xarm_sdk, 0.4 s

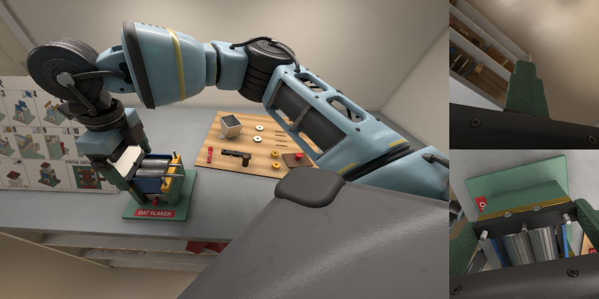R 504 -51 113, 0 0 -100, 71 -70 0, 103. L 374 362 248, 0 0 -100, 26 97 0, 0. Base. Head -42 44. Camera 191 -55 387, 54 -48 -69, -67 -75 0
right.set_servo_cartesian([503.8, -51.2, 112.7, 179.7, 0.1, 45.4])
right.set_gripper_position(798)
left.set_servo_cartesian([374.2, 362.0, 247.6, -179.9, -0.1, 165.0])
left.set_gripper_position(0)
base.move(0.0, 0.0, 0.0)
head.move(-41.8, 44.0)

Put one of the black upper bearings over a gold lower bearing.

right.set_servo_cartesian([503.8, -51.1, 111.9, 179.7, 0.1, 45.4])
right.set_gripper_position(850)
left.set_servo_cartesian([374.4, 362.1, 247.5, -179.9, -0.1, 165.0])
left.set_gripper_position(2)
base.move(0.1, 0.3, 0.0)
